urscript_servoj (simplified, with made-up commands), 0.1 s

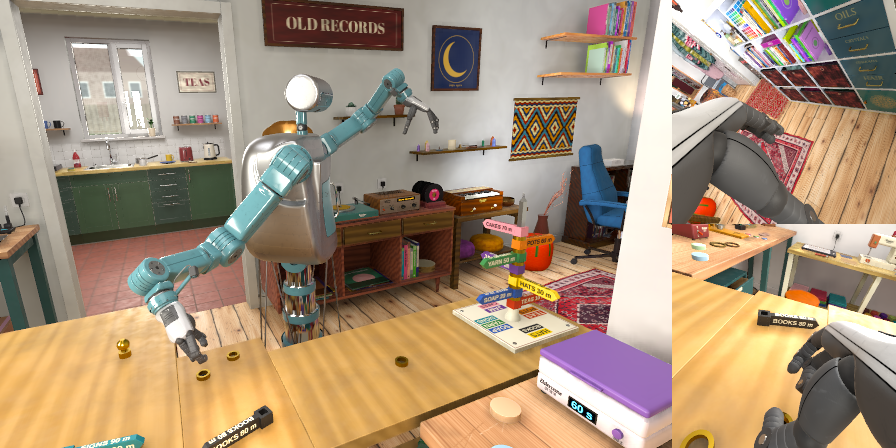R joints -35 12 105 78 78 -81 -26, -71 -652 59, 45 20 -87, 41 -91 1, 28, tips 16 17 107, 16 77 108, 6 44 74. L joints 125 48 -77 101 87 -99 52, 468 229 495, 0 0 -100, -100 0 0, 96, tips 15 12 123, 21 -106 124, 4 -106 125. Torso joints 383. Base. Camera 318 -1387 559, -12 96 -26, 99 11 -3
right: servoj([-0.6094, 0.2098, 1.8243, 1.3601, 1.3623, -1.4122, -0.4571])
right: rq_move(180)
right: set_thumb([0.016, 0.017, 0.107])
right: set_index([0.016, 0.077, 0.108])
right: set_middle([0.006, 0.044, 0.074])
left: servoj([2.1803, 0.8311, -1.3478, 1.7554, 1.5242, -1.7235, 0.9133])
left: rq_move(0)
left: set_thumb([0.015, 0.012, 0.123])
left: set_index([0.021, -0.106, 0.124])
left: set_middle([0.004, -0.106, 0.125])
set_torso([0.383])
set_base([0.000, 0.000, 0.0000])

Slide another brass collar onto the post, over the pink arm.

right: servoj([-0.6444, 0.2741, 1.8692, 1.1201, 1.4197, -1.4139, -0.5721])
right: set_thumb([0.016, 0.017, 0.106])
right: set_index([0.016, 0.077, 0.107])
left: servoj([2.1800, 0.8309, -1.3482, 1.7547, 1.5236, -1.7236, 0.9125])
set_base([0.000, 0.000, 0.0004])
